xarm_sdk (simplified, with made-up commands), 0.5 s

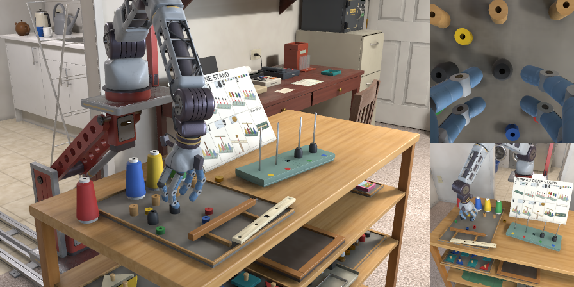R 752 -309 56, -21 0 -98, 4 100 -1, 39, tips 19 -28 147, 18 27 147, -18 28 147, -18 -27 147. Base. Camera 1521 -1093 564, -61 73 -32, 77 64 0
arm.set_servo_cartesian([752.5, -309.1, 56.3, -179.7, -12.2, 177.6])
arm.set_gripper_position(261)
arm.move_thumb(18.5, -27.6, 146.6)
arm.move_index(18.4, 27.2, 146.8)
arm.move_middle(-18.4, 27.6, 146.6)
arm.move_ring(-18.4, -27.5, 146.6)
base.move(0.0, 0.0, 0.0)

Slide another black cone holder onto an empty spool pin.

arm.set_servo_cartesian([753.2, -308.4, 27.0, -179.7, -12.2, 177.6])
arm.move_index(18.4, 27.9, 146.1)
arm.move_middle(-18.4, 27.7, 146.5)
arm.move_ring(-18.4, -27.6, 146.5)
base.move(-0.2, 0.0, 0.0)
